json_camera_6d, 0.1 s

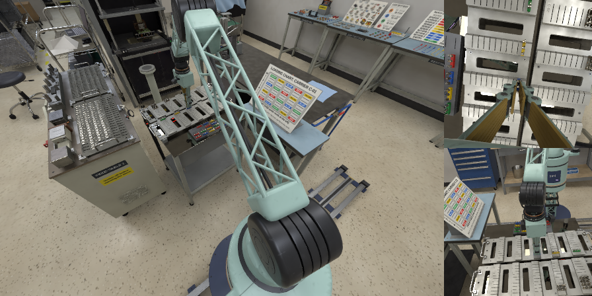R -241 -316 1199, 0 64 77, -62 -61 50, 6. Camera 795, 0 -64 -77
{"arm": {"position": [-0.241, -0.316, 1.199], "rotation": [-0.788, 0.474, -0.393, -0.616, -0.609, 0.500], "gripper": 0.006}}

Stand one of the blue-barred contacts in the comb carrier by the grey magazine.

{"arm": {"position": [-0.240, -0.316, 1.200], "rotation": [-0.788, 0.474, -0.393, -0.616, -0.609, 0.500], "gripper": 0.021}}
